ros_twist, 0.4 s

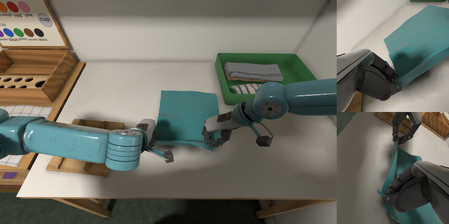R 416 -152 38, -15 -9 -98, 38 92 -14, 0, tips 16 42 123, 21 56 125, 4 54 124. L 424 52 35, 5 -10 -99, -100 0 -5, 0, tips 16 -42 123, 21 -58 125, 4 -54 123. Base. Head 0 52. Camera 166 0 520, 62 0 -78, 0 -100 0

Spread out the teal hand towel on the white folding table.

right_twist: {linear: {x: -0.023, y: -0.004, z: -0.013}, angular: {x: 0.00, y: 0.00, z: 0.06}}
right_gripper: {position: 0.000}
right_thumb: {thumb_x: 0.000, thumb_y: 0.000, thumb_z: 0.000}
right_index: {index_x: 0.000, index_y: 0.000, index_z: 0.000}
right_middle: {middle_x: 0.000, middle_y: 0.000, middle_z: 0.000}
left_twist: {linear: {x: -0.038, y: -0.003, z: -0.021}, angular: {x: 0.00, y: -0.25, z: 0.00}}
left_gripper: {position: 0.000}
left_thumb: {thumb_x: 0.000, thumb_y: 0.000, thumb_z: 0.000}
left_index: {index_x: 0.000, index_y: 0.000, index_z: 0.000}
left_middle: {middle_x: 0.000, middle_y: 0.000, middle_z: 0.000}
cmd_vel: {linear: {x: 0.000, y: 0.000}, angular: {z: 0.000}}
head: {pan: 0.00, tilt: 0.00}
